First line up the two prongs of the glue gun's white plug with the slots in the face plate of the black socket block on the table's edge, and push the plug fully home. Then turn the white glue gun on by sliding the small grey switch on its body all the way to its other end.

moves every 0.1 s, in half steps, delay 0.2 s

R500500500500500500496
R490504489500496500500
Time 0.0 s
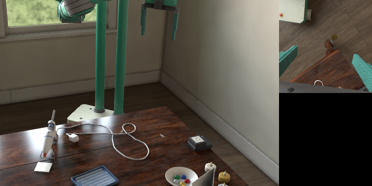C527 R530637670500600500594500466128e449590622

R477510471497490499488
R463516449496484497500e444518484
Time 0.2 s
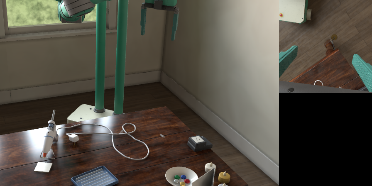C527 R530637670500600500594500466124e449590622

R449522429495478498489e413504488
R436530411494472496500e395516487
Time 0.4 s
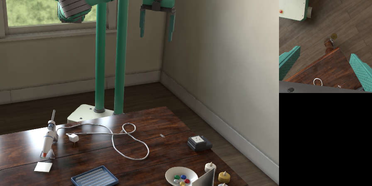C527 R527638666501600499596499471116e446592621

R429532401492468497490e381520492
R424534394492466497500e376520499
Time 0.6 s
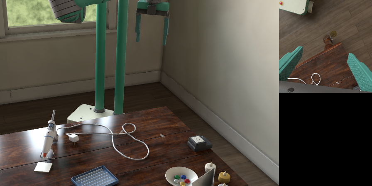C527 R520641657502600497598498480105e437593619

R424534394492464497490e380536503
R423536392491464495500e381526514
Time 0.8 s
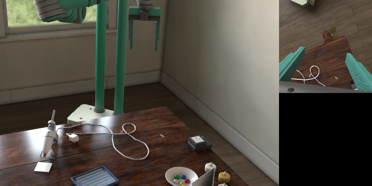C527 R515644649504600495599496489095e424595618

R424536394489466496492e384522521
R424534394490466498500e397538521
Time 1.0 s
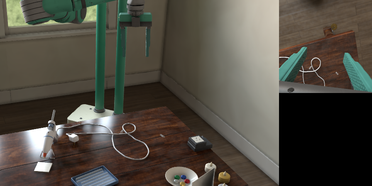C527 R504649634507600493600494507085e411599618

R426536393490468498494
R423534392490470498500
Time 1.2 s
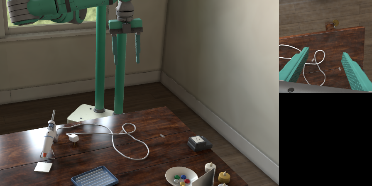C527 R496653622509599490598493520077e398601620

R423534392489472501494
R424536394489472501500
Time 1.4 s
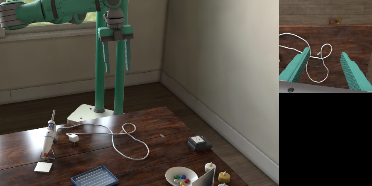C527 R487657611512599488595492531071e387607623

R424536394489472501494
R423534392489472501500
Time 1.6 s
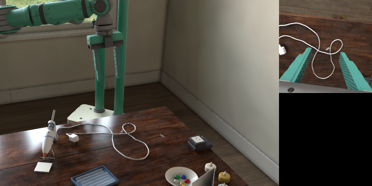C527 R479660599513598486591494542065e379613625

R426534393487472501494
R428536397487472500500e465542521
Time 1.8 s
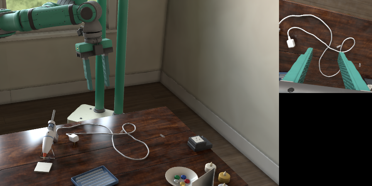C527 R471664587515598485586495551059e373618628

R431536404488472499500e471542518
R439542421491478500500e478536515
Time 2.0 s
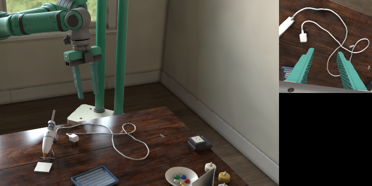C527 R462668576517597482580497561053e368622631

R450550444494488501500
R464550466
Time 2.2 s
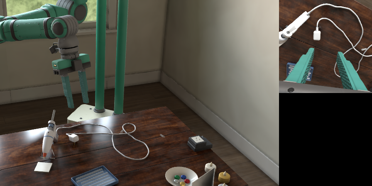C527 R455672566519596481573499568053e365627633

R475542485
R489528496
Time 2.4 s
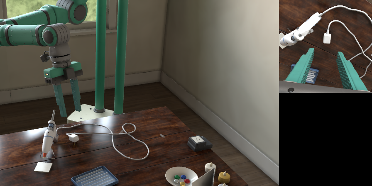C527 R449678561520596480571500571053e363630634

R496510500
hold
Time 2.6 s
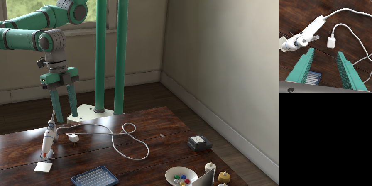C527 R447683560520596480571500571053e362633636

R500498500
R502500499500500500496
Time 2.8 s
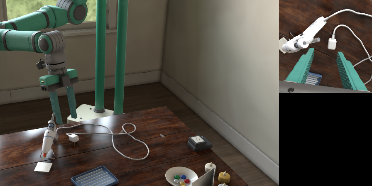C527 R447683559520596480571500571053e361634636

R511508499499498498500
R527520501496496497496
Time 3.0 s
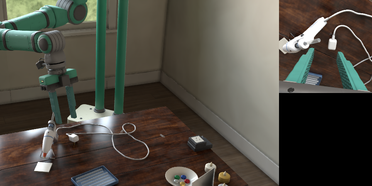C527 R447683559519596480571501571051e361634636

R534536502496496497500
R529548502496498497497
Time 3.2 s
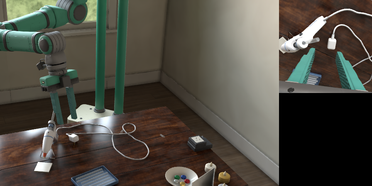C527 R448684559520596479570500571045e361634636

R518554500
R507556501e503540505
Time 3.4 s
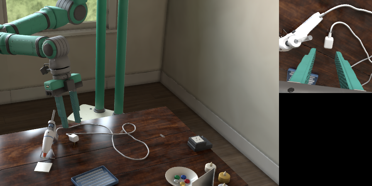C527 R452689560521595478569501572042e362637635

R502550499
R497540499
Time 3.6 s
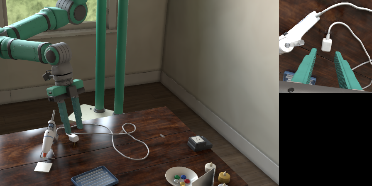C527 R454695560522595478569501572042e363640635

R501526502
R504510503500498500497
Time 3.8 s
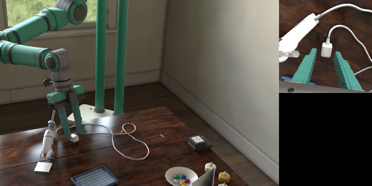C527 R453700559522595478569501572042e363644636

R500502500
R496498497500500500493
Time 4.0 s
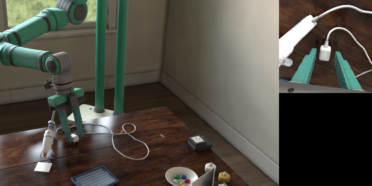C527 R454702560522595478569501572042e363646636

R496500497
R497500499
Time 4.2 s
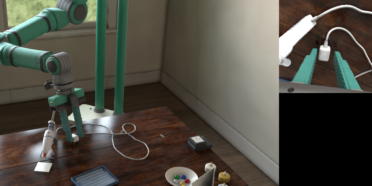C527 R454703560522595478568501573032e364646636

hold
R500498500500502500468
